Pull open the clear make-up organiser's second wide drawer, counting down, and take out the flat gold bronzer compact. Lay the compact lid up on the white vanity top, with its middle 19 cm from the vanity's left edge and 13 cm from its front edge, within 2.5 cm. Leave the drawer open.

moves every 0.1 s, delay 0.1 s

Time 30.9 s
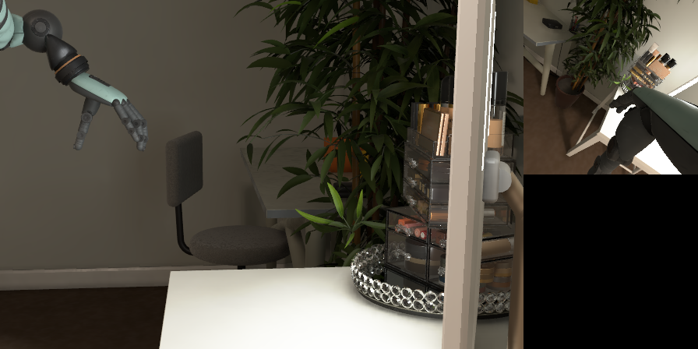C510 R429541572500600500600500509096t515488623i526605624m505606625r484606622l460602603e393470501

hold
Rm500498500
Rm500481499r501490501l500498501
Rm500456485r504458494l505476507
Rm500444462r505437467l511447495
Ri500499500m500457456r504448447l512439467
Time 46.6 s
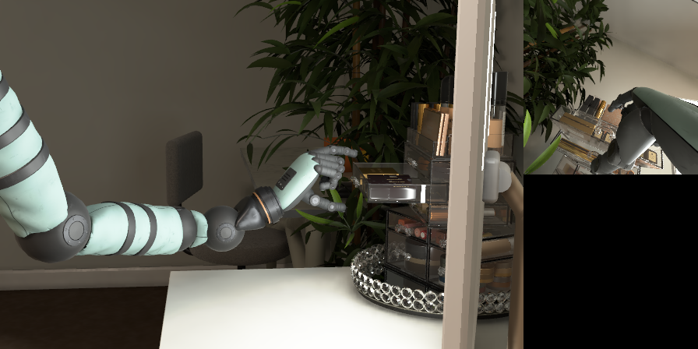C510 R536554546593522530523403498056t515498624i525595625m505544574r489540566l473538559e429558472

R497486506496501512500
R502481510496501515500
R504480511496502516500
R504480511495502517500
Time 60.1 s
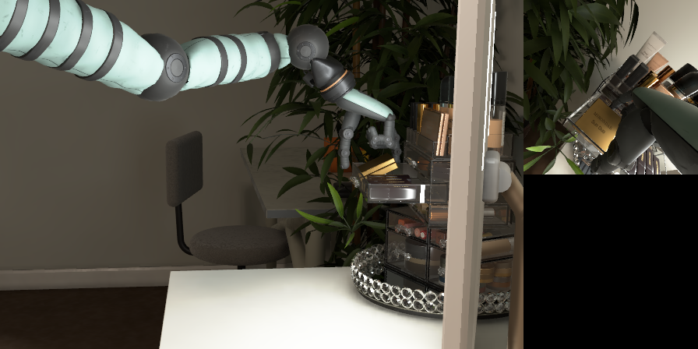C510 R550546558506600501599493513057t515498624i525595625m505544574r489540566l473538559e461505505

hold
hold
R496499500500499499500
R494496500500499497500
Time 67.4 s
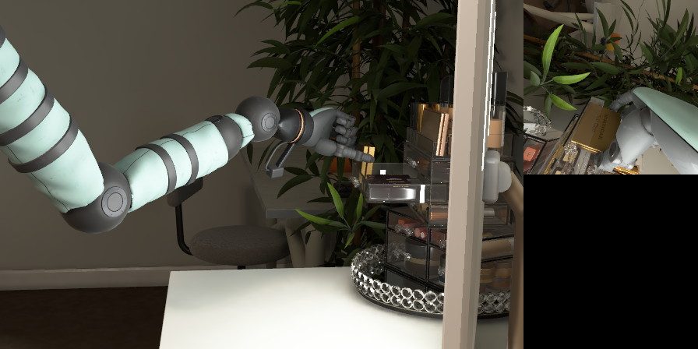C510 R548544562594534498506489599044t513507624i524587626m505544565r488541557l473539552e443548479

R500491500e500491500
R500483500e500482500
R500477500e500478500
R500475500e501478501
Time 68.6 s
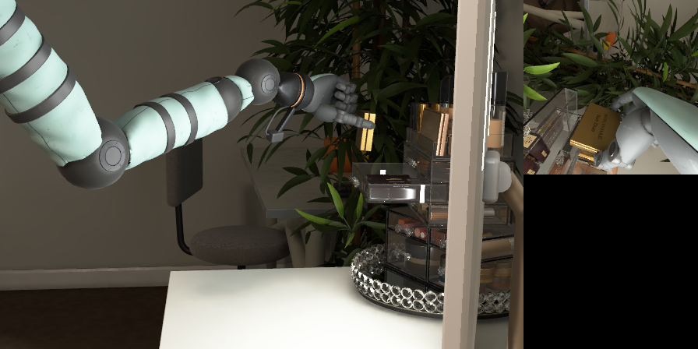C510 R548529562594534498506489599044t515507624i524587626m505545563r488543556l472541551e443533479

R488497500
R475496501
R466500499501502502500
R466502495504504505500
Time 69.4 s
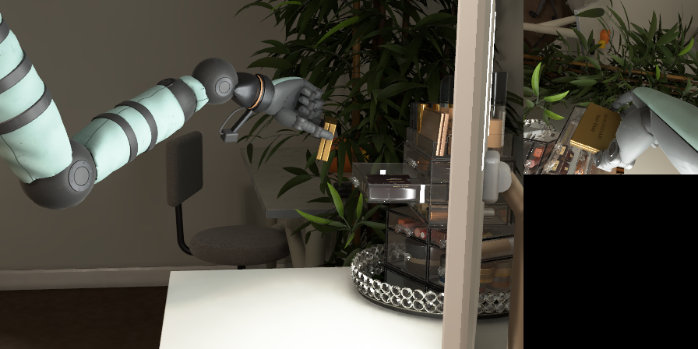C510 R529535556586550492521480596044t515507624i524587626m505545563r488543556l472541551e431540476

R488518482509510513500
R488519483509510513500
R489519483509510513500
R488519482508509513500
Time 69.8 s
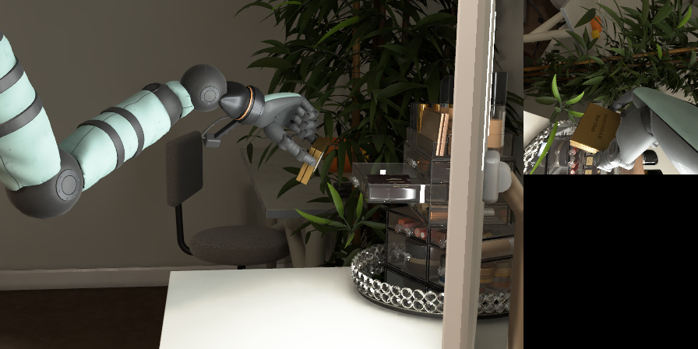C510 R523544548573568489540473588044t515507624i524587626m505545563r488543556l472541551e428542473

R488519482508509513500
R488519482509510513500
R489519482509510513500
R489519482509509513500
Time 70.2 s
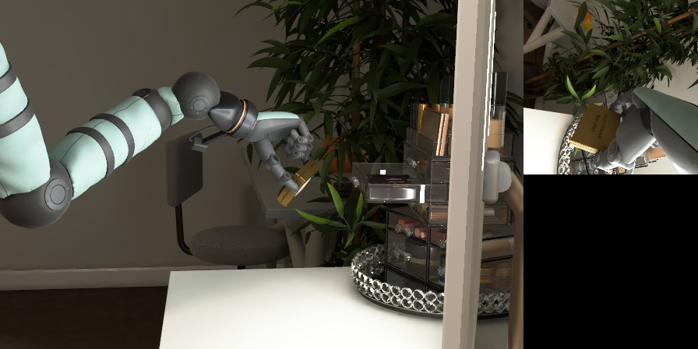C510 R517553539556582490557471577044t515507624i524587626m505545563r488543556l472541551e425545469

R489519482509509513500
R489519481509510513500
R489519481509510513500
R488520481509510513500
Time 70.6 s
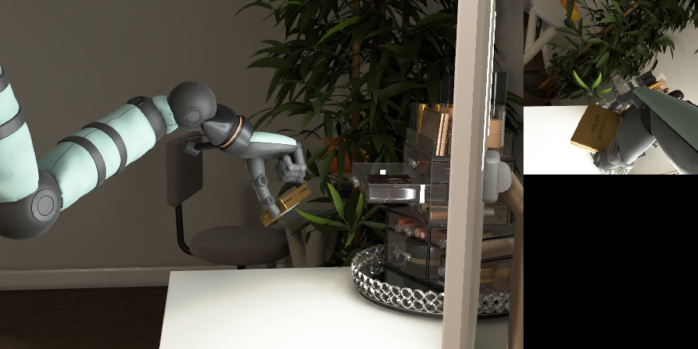C510 R511562531537593495573474563044t515507624i524587626m505545563r488543556l472541551e423547464

R488520481508509513500
R489520482508509513500
R489520481509509513500
R488521481509509513500
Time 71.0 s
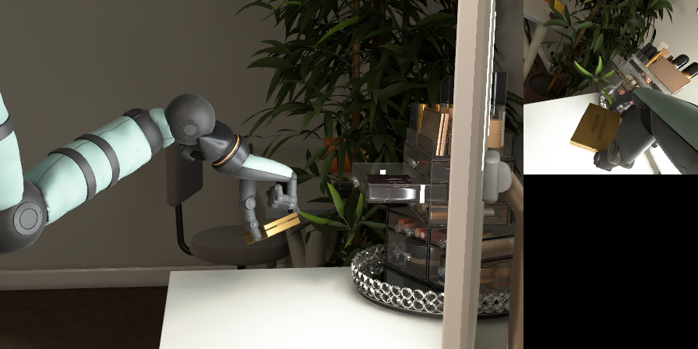C510 R505571523517598504586483549044t515507624i524587626m505545563r488543556l472541551e420550456

R488521480509510513500
R489520481509510513500
R490521481509509512500
R490522483509508511500
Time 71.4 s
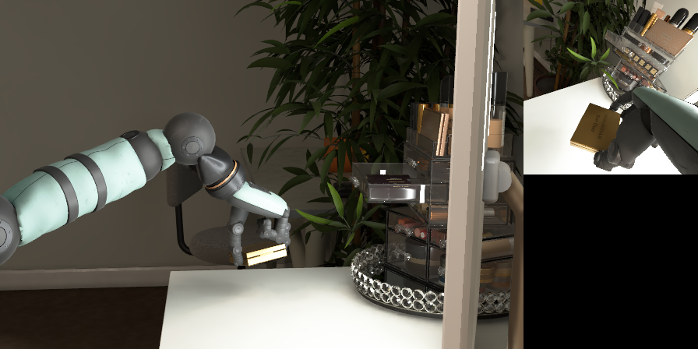C510 R500581515500599516594495534044t515507624i524587626m505545563r488543556l472541551e414552445

R492526488506506508500
R495528494503503505500
R498522499502501502500
R500516500
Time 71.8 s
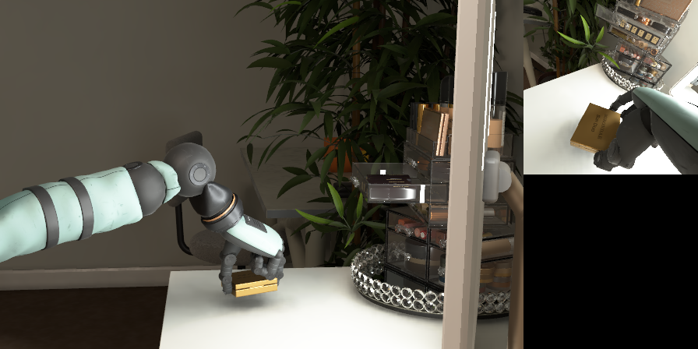C510 R497592512492597522596501528044t514507624i524587626m505545563r488543556l472541551e410553440

R500508501
hold
hold
R500500500
R500502500
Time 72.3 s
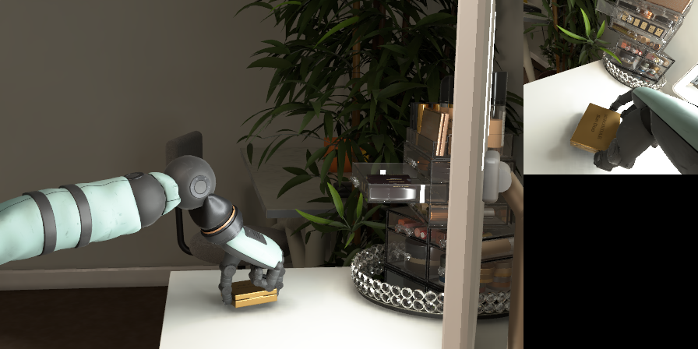C510 R497594512492597523596501528044t514507624i524587626m505545563r488543556l472541551e410553440

R500504500
R500505500
R501505500
R501504500
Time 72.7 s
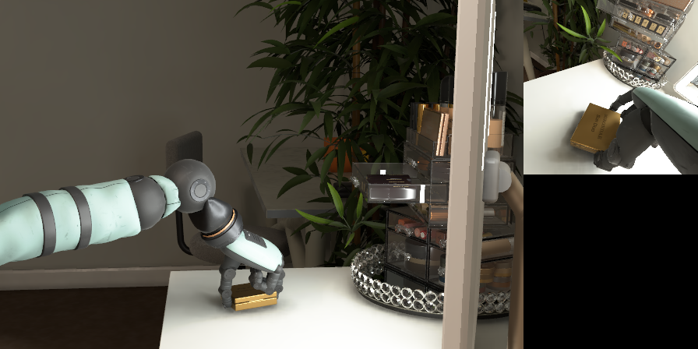C510 R497596512492597523596501528044t514507624i524587626m505545563r488543556l472541551e410553440

R500500500
hold
hold
hold
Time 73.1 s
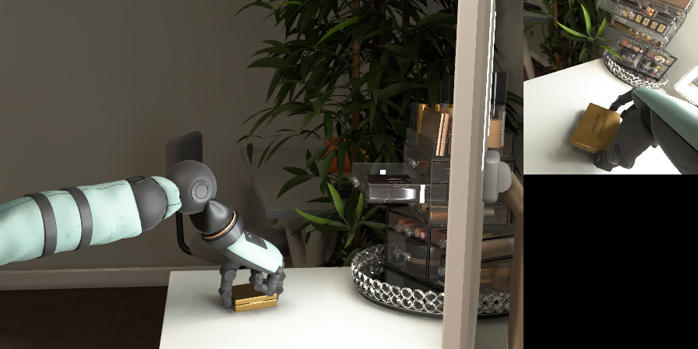C510 R497596512492597523596501528044t515506624i524586626m505545563r488543556l472541551e410553440

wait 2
Rt502520499i498481499
Rt501506500i500495500
Rt500499500i500501500
hold
Rt500499500
Rt500499500i500501500
Rt500497500i500503500
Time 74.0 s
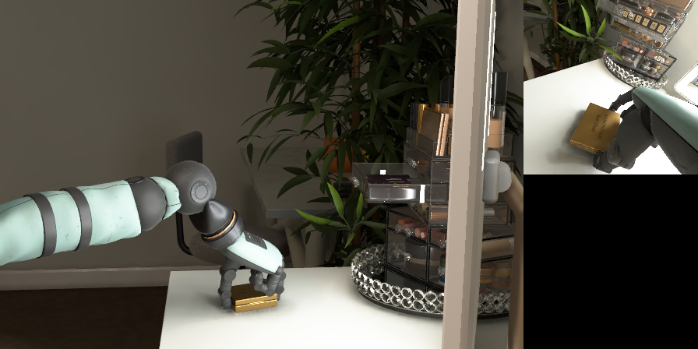C510 R497596512492597523596501528048t514504624i524589626m505545563r488543556l472541551e410553440

Rt501492500i501508500m500499504r500499503l500499503
Rt501490500i501508500m500500506r500498506l500499504
Rt501494500m500500506r500497507l500499504
Rt500498500m500500506r500498506l500499504
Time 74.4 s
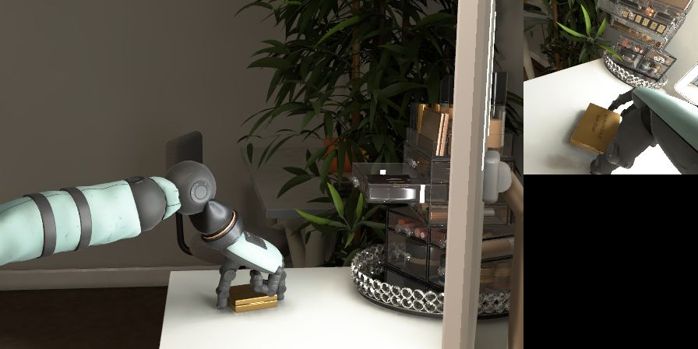C510 R497596512492597523596501528061t515495624i525597626m505544568r489541561l472540555e410553440

Rm500499505r500499504l500499504
Rm500499504r500500503l500499503
Rl500499502
R500498500m500500501
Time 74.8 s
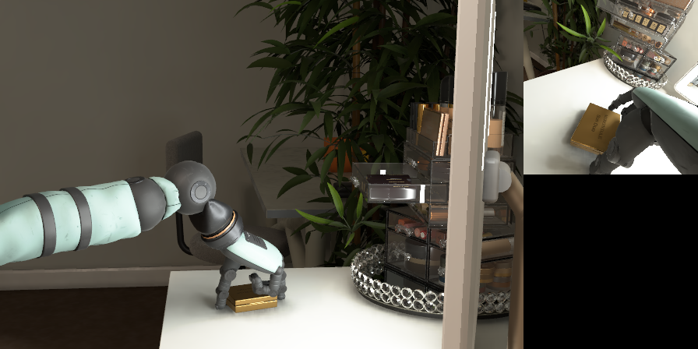C510 R497596512492597523596501528061t515495624i525598626m505543574r489540566l473538559e410553440

R500493500
R500486499
R498477498
R496469497
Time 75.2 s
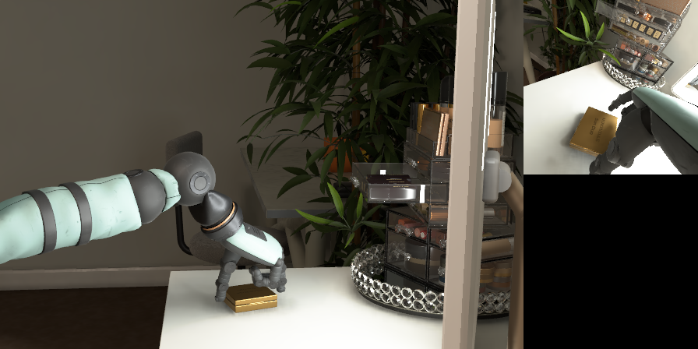C510 R497590511493597523596501528061t515495624i525598626m505543574r489540566l473538559e410553440

R492464494
R490464492
R492474493
R496484496
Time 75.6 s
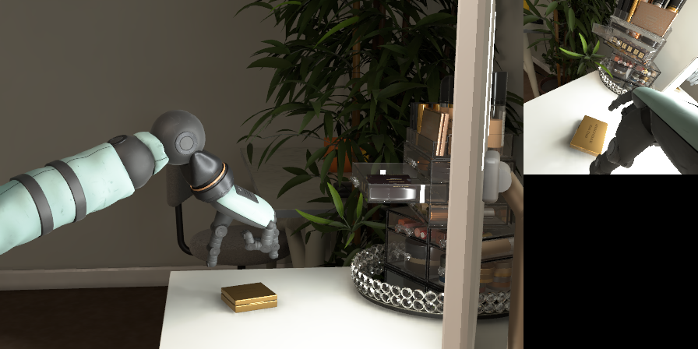C510 R493575509493597523596501528061t515495624i525598626m505543574r489540566l473538559e410553440

R498489497e507499510
R498494498e507499510
hold
R500502499
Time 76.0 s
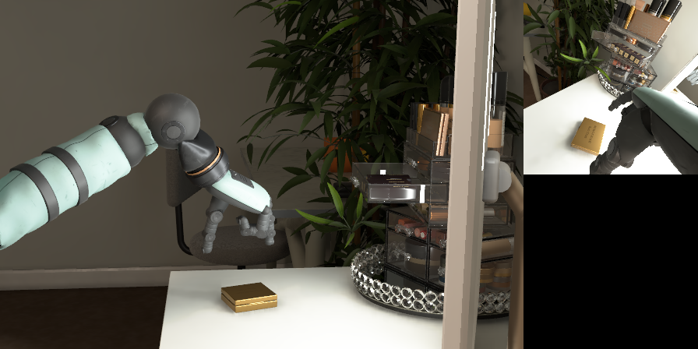C510 R492572508492597523596501529061t515495624i525598626m505543574r489540566l473538559e411553443

hold
hold
hold
hold
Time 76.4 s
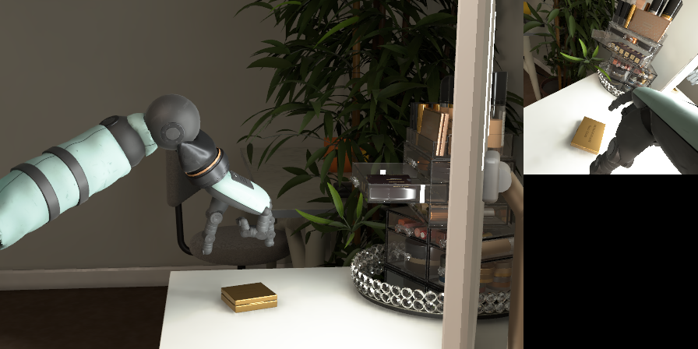C510 R492572508492597523596501529061t515495624i525598626m505543574r489540566l473538559e412553443

hold
hold
hold
hold
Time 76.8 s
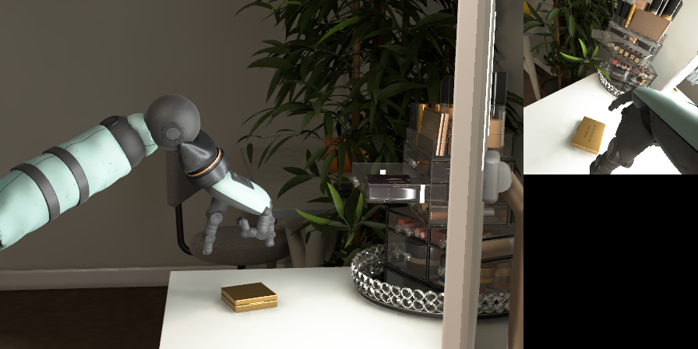C510 R492572508492597523596501529061t515495624i525598626m505543574r489540566l473538559e412553443

hold
hold
hold
hold
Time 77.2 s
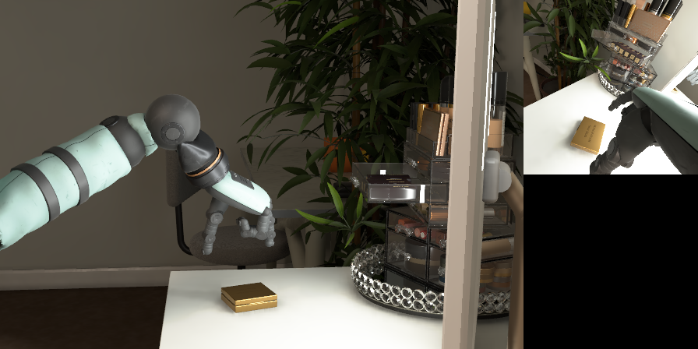C510 R492572508492597523596501529061t515495624i525598626m505543574r489540566l473538559e412553443

done
